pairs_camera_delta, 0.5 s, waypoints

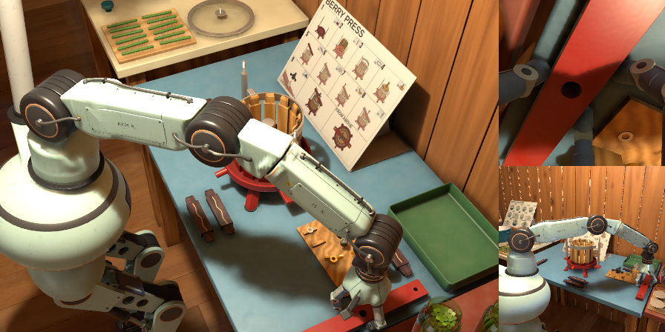R 237 306 1240, 1 68 73, -42 -66 62, 52, tips 0 -38 147, 31 18 147, -23 15 148. Base. Camera 1136, -1 -68 -73

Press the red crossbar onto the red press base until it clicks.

position x=-1 y=+2 z=+0 rotation rx=-0.1 ry=+0.0 rz=+0.1 grip=-18 thumb thumb_x=+0 thumb_y=+0 thumb_z=+0 index index_x=+0 index_y=+0 index_z=+0 middle middle_x=+14 middle_y=-10 middle_z=-1 | base forward=+0 left=+0 turn_left=+0.0
